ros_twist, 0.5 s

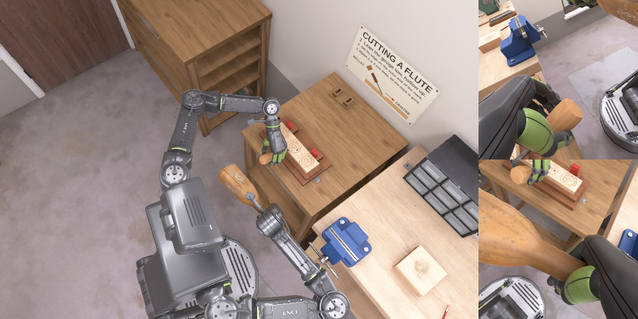R 280 37 1039, -39 14 -91, 88 33 -33, 0, tips 13 49 119, 20 42 122, 5 35 117, -11 44 118, -27 46 108. L 414 272 979, -32 -9 -94, -16 99 -4, 32, tips 16 -23 124, 21 -72 125, 4 -70 125, -13 -66 122, -27 -68 109. Base. Camera 107 -254 2278, 14 39 -91, 93 -37 -2

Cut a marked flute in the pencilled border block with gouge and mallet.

right_twist: {linear: {x: 0.001, y: 0.000, z: 0.000}, angular: {x: 0.00, y: 0.00, z: 0.00}}
right_gripper: {position: 0.000}
right_thumb: {thumb_x: 0.000, thumb_y: 0.000, thumb_z: 0.000}
right_index: {index_x: 0.000, index_y: 0.000, index_z: 0.000}
right_middle: {middle_x: 0.000, middle_y: 0.000, middle_z: 0.000}
right_ring: {ring_x: 0.000, ring_y: 0.000, ring_z: 0.000}
right_little: {little_x: 0.000, little_y: 0.000, little_z: 0.000}
left_twist: {linear: {x: -0.001, y: 0.000, z: -0.002}, angular: {x: 0.00, y: 0.00, z: 0.00}}
left_gripper: {position: 0.018}
left_thumb: {thumb_x: -0.003, thumb_y: 0.001, thumb_z: 0.000}
left_index: {index_x: 0.000, index_y: 0.000, index_z: 0.000}
left_middle: {middle_x: 0.000, middle_y: 0.000, middle_z: 0.000}
left_ring: {ring_x: 0.000, ring_y: 0.000, ring_z: 0.000}
left_little: {little_x: 0.000, little_y: 0.000, little_z: 0.000}
cmd_vel: {linear: {x: 0.000, y: 0.000}, angular: {z: 0.000}}
